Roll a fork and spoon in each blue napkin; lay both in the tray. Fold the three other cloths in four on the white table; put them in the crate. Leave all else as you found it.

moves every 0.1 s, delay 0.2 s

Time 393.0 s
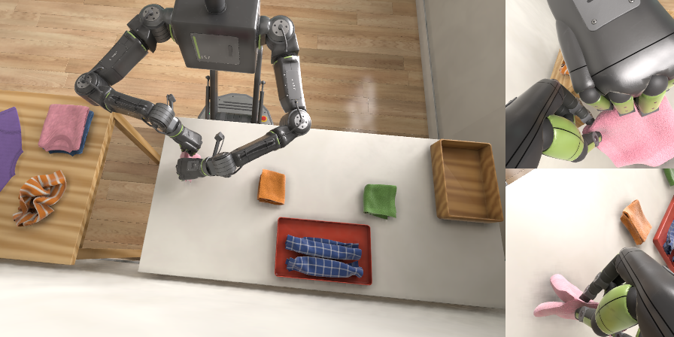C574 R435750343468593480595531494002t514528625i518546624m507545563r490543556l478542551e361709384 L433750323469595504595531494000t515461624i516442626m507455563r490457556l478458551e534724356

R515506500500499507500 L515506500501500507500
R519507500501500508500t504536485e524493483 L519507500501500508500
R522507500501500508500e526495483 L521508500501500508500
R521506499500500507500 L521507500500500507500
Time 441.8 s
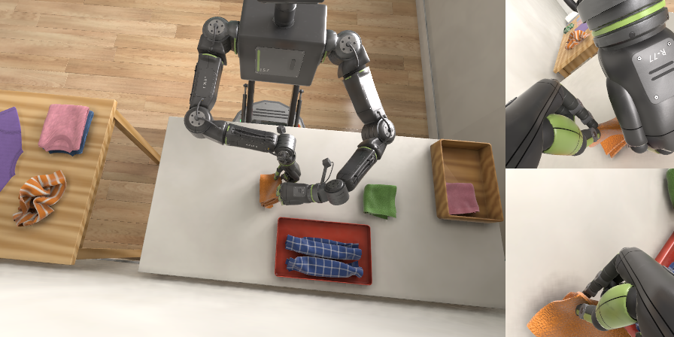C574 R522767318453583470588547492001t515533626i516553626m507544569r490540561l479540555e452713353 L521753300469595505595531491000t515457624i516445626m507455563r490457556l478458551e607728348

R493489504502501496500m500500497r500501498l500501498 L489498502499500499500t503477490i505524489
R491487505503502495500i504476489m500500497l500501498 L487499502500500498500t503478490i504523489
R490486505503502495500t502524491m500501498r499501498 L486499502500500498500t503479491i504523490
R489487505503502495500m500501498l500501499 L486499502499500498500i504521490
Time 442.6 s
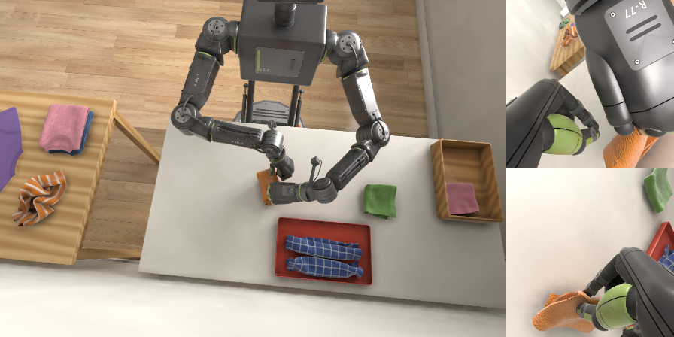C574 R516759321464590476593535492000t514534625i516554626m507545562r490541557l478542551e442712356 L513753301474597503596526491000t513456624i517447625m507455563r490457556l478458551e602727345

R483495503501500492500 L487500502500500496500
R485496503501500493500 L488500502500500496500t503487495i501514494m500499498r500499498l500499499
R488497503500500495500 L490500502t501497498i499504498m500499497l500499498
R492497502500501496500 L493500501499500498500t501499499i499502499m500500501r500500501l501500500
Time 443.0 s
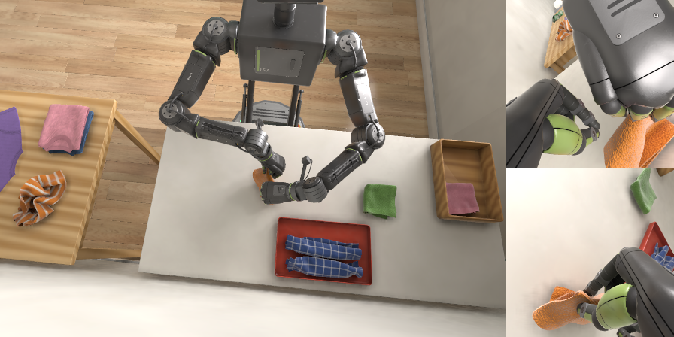C574 R509757322475594478597524491000t514535625i516555626m507545562r490543556l478542551e431714360 L507754301480598502598520491000t514455623i518447625m507455563r490457556l478458551e596726343

R496498501 Lt501499499m500501504r500501503l501502502
R499499501 Li501502499m500502505r500501504l501502504
Lm500501504r500501503
Lr500501502
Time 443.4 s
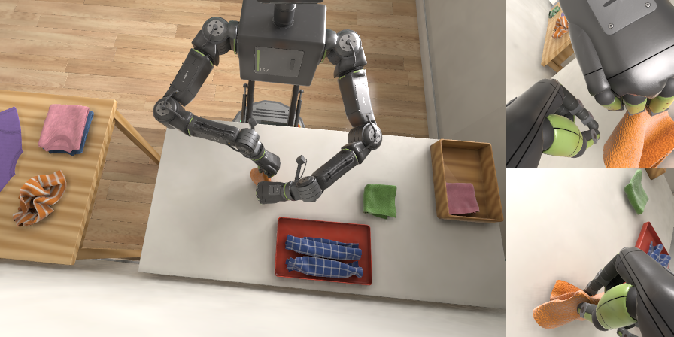C574 R507757323479595478598520491000t514535625i516555626m507545562r490543556l478542551e426716364 L504755301483599501598517490000t514457623i517446625m507456565r490458557l479459552e593725342

Lm500500502r500501502l500500501
hold
Ll500500501
Lt501499500i500502500
L502499501501499501500t501510502i499491502m500500502r500500502l500500502
L504498501t500527502i498476502m500500505r500500503l501502503
L506498501502499501500t500532500i498472500m499500506r500499503l501501504
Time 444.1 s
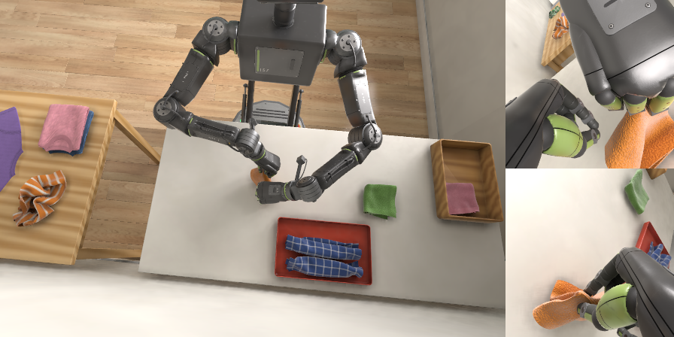C574 R507757323479595478598520491000t514535625i516555626m507545562r490543556l478542551e426715364 L505755301483598501598517490000t514457623i517445625m507456568r490459560l478459555e593725342

L507497501502499501500t500525499i499478499r500500502l501501503
L507498500502498501500r500500502l500500502
L507498500502498502500i500496499m500500501
L507498500503498502500r500501501
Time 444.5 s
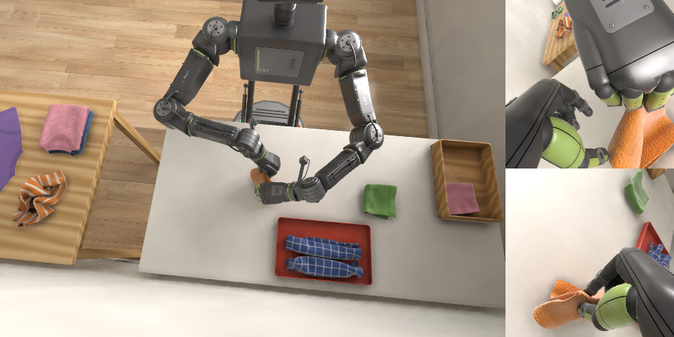C574 R507757323479595478598520491000t514535625i516555626m507545562r490543556l478542551e426715364 L507754301481598504598519492035t515487625i515418626m506456574r490458564l479461558e595725343

L507497500503498501500t501500500r500501501
L508498500502498501500t500499500i499500500
L507498500502499501500
L505498501502499501500
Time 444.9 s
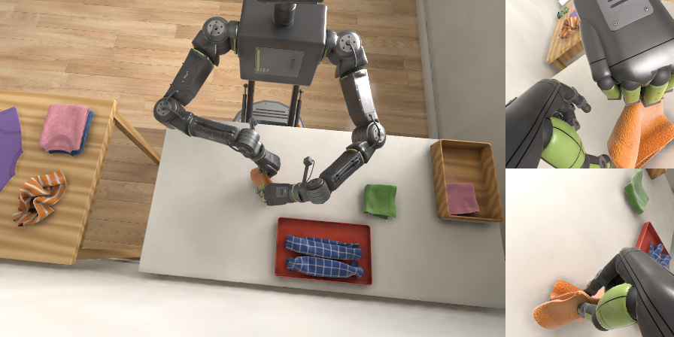C574 R507757323479595478598520491000t514535625i516555626m507545562r490543556l478542551e426715364 L510754301479597507598521496042t515492624i515414625m506456574r490459565l479461559e597726344

L503498501501499501500
L503501502501499501500e504499501
L502504503501499501500
L502507504501498502500
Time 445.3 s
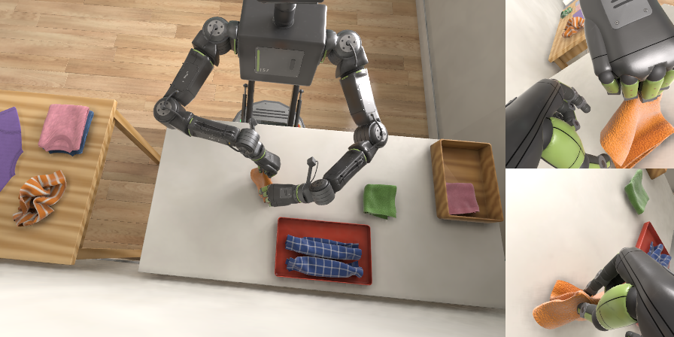C574 R507757323479595478598520491000t514535625i516555626m507545562r490543556l478542551e426715364 L512753300477597509597523499041t515492624i515414626m506456574r490460566l479461559e599726344

L502510506502497502500
L502511505502497502500
L501511505
L499512504
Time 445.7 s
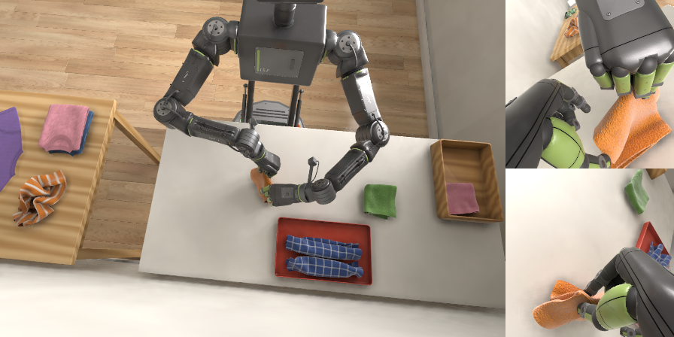C574 R507757323479595478598520491000t514535625i516555626m507545562r490543556l478542551e426716364 L513757302475596511597525502041t515491624i515414626m506456574r490460566l479461559e602728346

L497511503
L496511503
L497510503
L498508502
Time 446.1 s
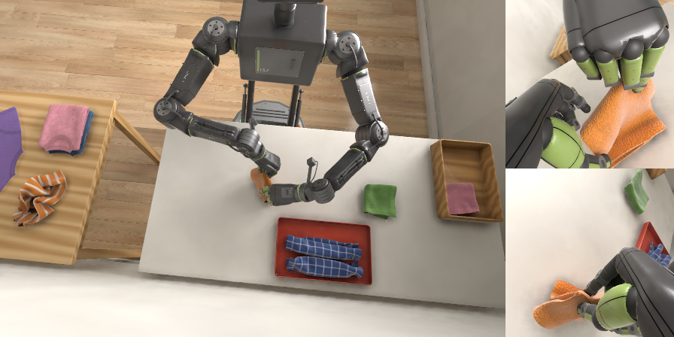C574 R507757323478595478598520491000t514535625i516555626m507545562r490543556l478542551e426716364 L513762303473596511596526504041t515491624i515414626m506456574r490460566l479461559e602731347

L498505501
L499502501
hold
hold
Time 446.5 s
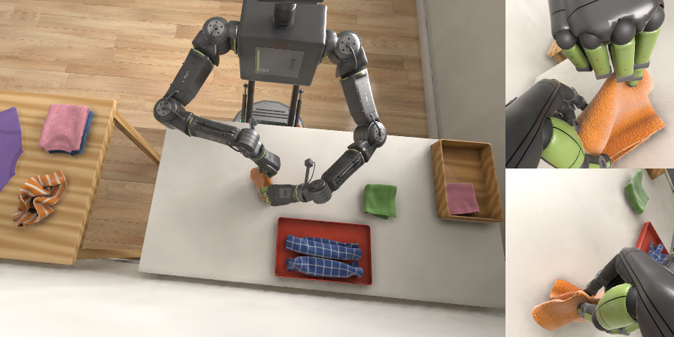C574 R507757323478595478598520491000t514535625i516555626m507545562r490543556l478542551e426716364 L512766303474596511596526504041t515491624i515414626m506456574r490460566l479461559e602733348

Lt500498500i500501500
Lt500495500i500504500
hold
Lt500496500i500504500
Lt500497500i500505500
Lt500497500i500505500
